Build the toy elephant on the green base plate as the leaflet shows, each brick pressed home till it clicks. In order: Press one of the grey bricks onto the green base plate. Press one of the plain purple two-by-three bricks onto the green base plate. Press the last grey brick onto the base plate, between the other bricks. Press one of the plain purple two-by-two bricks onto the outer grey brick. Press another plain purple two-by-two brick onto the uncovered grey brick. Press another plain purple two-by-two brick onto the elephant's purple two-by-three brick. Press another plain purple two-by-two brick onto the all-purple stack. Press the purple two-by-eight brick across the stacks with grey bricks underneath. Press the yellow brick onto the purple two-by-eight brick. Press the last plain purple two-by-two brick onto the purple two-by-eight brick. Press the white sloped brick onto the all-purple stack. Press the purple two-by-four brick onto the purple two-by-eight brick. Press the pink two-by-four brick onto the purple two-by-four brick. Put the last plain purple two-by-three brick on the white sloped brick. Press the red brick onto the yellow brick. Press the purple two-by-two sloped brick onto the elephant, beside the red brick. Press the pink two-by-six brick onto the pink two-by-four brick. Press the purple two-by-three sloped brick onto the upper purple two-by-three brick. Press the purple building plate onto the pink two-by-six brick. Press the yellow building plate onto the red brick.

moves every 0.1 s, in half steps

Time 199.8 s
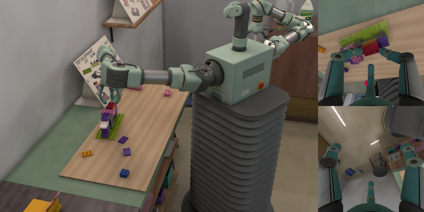C532 R631705745500600500404500471142t500418647i571541647m429541647e692678730 L432728640501600493496507600048t500532646i528484646m472484646e452665577

L521478437502416499500
L522488435502412499500
L522496435501410502500t500501500
L521500437501410502500
L523502437501410502500
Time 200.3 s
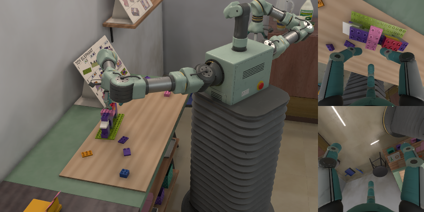C532 R631705745500600500404500471142t500418647i571541647m429541647e692678730 L437727626504600497433505574049t500533646i528484646m472484646e457671563

L523504437500410500500
L522508435500410500500
L522510435500410500500
L522512435501410502500
L523512437501410502500e541552448
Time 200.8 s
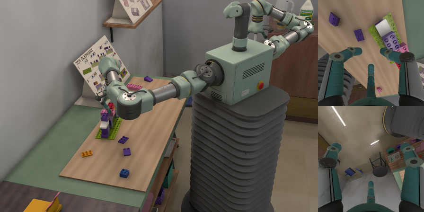C532 R631705745500600500404500471142t500418647i571541647m429541647e692678730 L442729612504600500401504514049t500533646i528484646m472484646e464682549

L523514437499410502500e540556452
L523516437498410501500
L523518437498410501500
L523518437498412501500e549536454
L523520437499412502500e553522453
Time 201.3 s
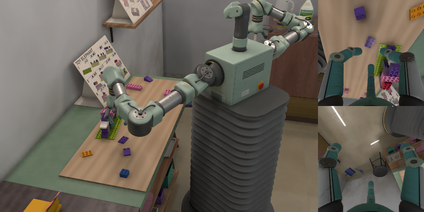C532 R631705745500600500404500471142t500418647i571541647m429541647e692678730 L446733598502600502415503447049t500533646i528484646m472484646e475694538

L523520437498410501500e555510452
L523522437498410501500e557510454
L523524437498410501500e555510461
L523528437498410501500e561518459
L523532437498410501500e560516463
